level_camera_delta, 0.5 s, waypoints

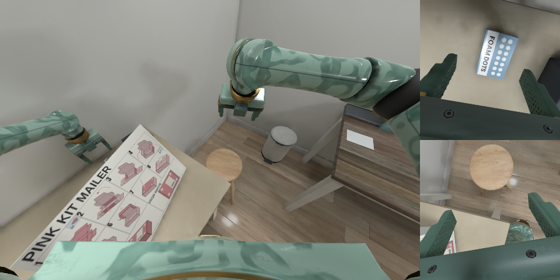R 91 311 352, 7 93 37, 98 0 -18, 94. L -515 556 352, 1 100 0, 60 -1 80, 82. Base. Head 0 52. Camera 638, 0 79 62, 100 0 0

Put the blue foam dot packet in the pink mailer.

L516527505500503500486 B500500500
